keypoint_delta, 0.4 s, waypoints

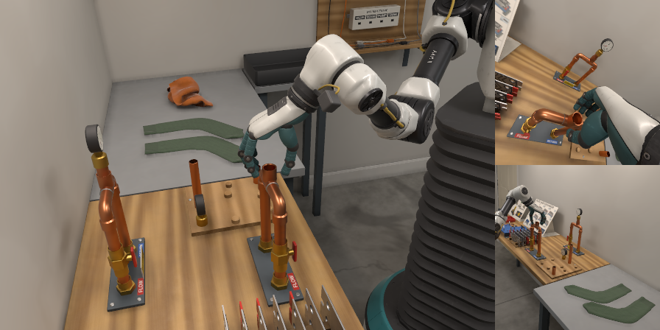R 24 406 657, -1 100 0, -100 -1 3, 40, tips 15 19 124, 21 74 125, 4 74 125, -13 75 122, -28 77 109. Base. Camera 1447, -2 52 86, 100 4 0

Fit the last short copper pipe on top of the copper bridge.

R500478506504500500495500500t500499500i500501500m500501500r500500500l500500500 B500500500
